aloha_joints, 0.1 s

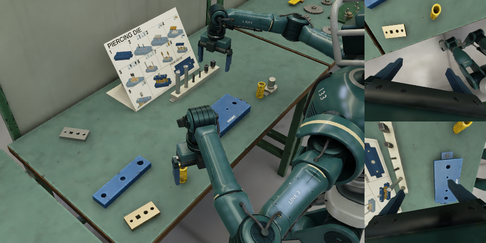R joints 88 25 -75 66 -97 102 -50, 578 -171 1010, 0 1 -100, -100 0 0, 110. L joints 84 84 -67 124 -81 105 1, 331 362 1032, 0 0 -100, -64 -77 0, 110. Torso joints 385. Base. Camera 18 930 1834, 40 -62 -68, -84 -54 0
[1.468, 1.473, -1.170, 2.169, -1.411, 1.826, 0.015, 1.00, 1.542, 0.444, -1.313, 1.153, -1.691, 1.779, -0.877, 1.00, 0.385, 0.000, 0.000, 0.000]

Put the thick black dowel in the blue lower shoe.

[1.468, 1.471, -1.170, 2.170, -1.411, 1.826, 0.017, 1.00, 1.542, 0.443, -1.313, 1.151, -1.692, 1.779, -0.878, 1.00, 0.385, 0.055, 0.010, -0.047]
